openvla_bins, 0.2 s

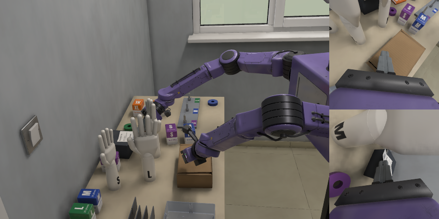R -116 99 1527, -60 76 -27, -42 -58 -70, 0. L 83 184 1299, -32 32 89, 87 -28 41, 0. Base. Camera 896, -6 -88 -47

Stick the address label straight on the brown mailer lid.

128 128 128 128 128 128 0 128 128 128 128 128 128 0 128 128 128
